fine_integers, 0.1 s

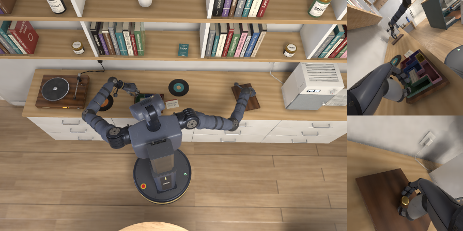R 300 -812 34, 0 0 -100, 45 -89 0, 31, tips 15 24 124, 23 71 125, 7 69 126, -10 40 66, -22 39 59. L 518 65 102, -3 -16 -99, 26 95 -16, 11, tips 15 -34 124, 23 -60 125, 6 -60 125, -10 -41 66, -21 -39 59. Base. Camera -514 47 1829, 41 -12 -91, -28 -96 0
29982,-81151,3449,30558,7278,-52,3131,1504,2393,12448,2328,7117,12521,659,6933,12562,-1007,4011,6621,-2169,3924,5926,51764,6535,10174,-4108,-30933,2565,1145,1500,-3362,12416,2350,-5975,12547,611,-6039,12535,-988,-4070,6618,-2122,-3949,5917,0,0,0

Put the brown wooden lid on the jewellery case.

29976,-81146,3471,30558,7281,-54,2321,1504,2825,12448,2328,6725,12521,659,6345,12563,-1009,4013,6621,-2146,3925,5939,51764,6534,10173,-4109,-30932,2568,1154,1488,-3391,12409,2349,-5983,12546,609,-6047,12533,-990,-4071,6634,-2161,-3963,5831,0,-3,3
